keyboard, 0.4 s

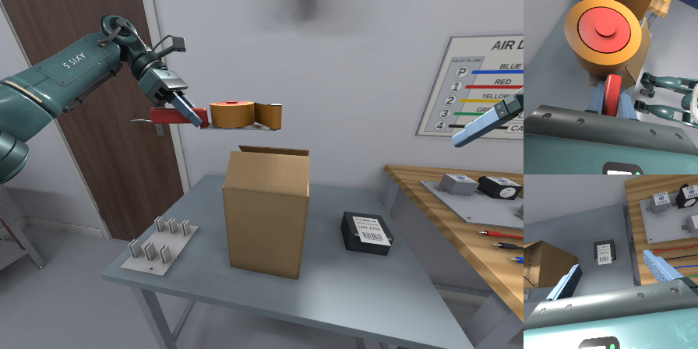R 387 84 295, 6 74 67, 99 2 -12, 110. L -153 81 466, 64 76 1, 0 1 -100, 22. Base. Head 11 26. Camera 482, 0 44 90, 100 0 0

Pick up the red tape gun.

L> x22 B -31 -16 0.0
